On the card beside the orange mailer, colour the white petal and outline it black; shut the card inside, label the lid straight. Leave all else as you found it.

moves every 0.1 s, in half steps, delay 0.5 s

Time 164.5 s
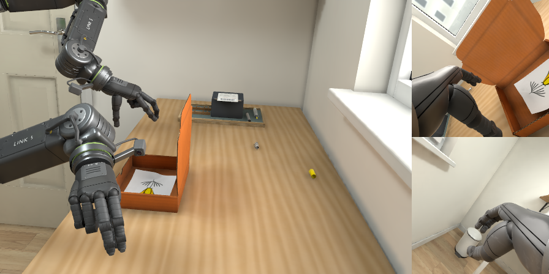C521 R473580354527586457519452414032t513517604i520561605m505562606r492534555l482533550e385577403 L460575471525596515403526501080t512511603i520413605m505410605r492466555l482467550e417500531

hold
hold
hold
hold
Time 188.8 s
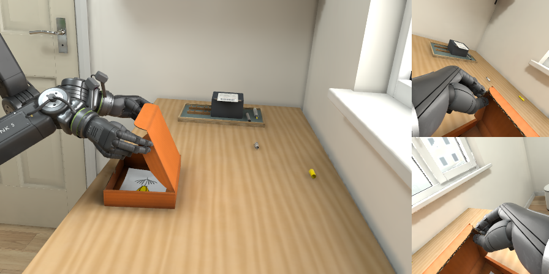C521 R470575433588538530533498406000t513538603i519549606m505548607r491536547l482535542e364585402 L469575481589538474471502404000t513463603i519451606m508452607r491464547l482465543e367583515

R481538510501498493500 L481534488499504492500t502486493i499514494
R484534509500496494500 L485532490500504494500
R488530508500496497500 L488528489500504494500
R493520502 L493518496
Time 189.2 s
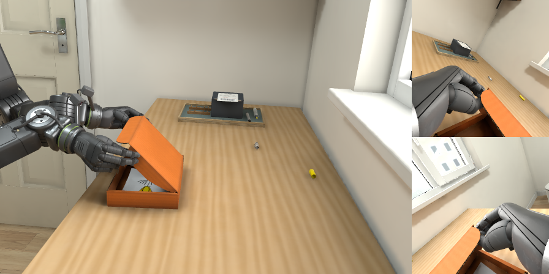C521 R464582433590532530533496406000t513538603i519549606m505549607r491536547l482535542e357587399 L463582481591532474471504404000t513463603i518451606m508452607r491464547l482465543e360585517

R497512495500498500500 L496508502
R500504494 L499502504
R500502497t502516492i499487495 Lt502484493i498511496
Rt502517492i499489496m500489494
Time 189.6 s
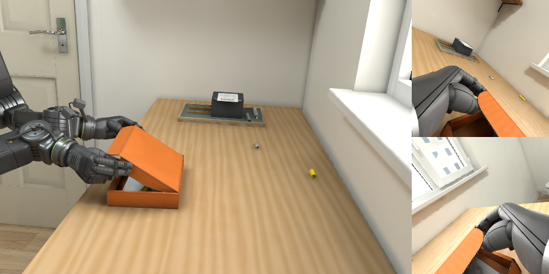C521 R461588433591527530533494406000t513538603i519550606m505548607r491536547l482535542e353587398 L460588481593527474471505404000t513463603i520451606m508452607r491464547l482465543e356586518

R499502501 Lt503482492i499508497
hold
hold
Rt501515494i499492497m498490495 Lt501490497i499504499m498507497
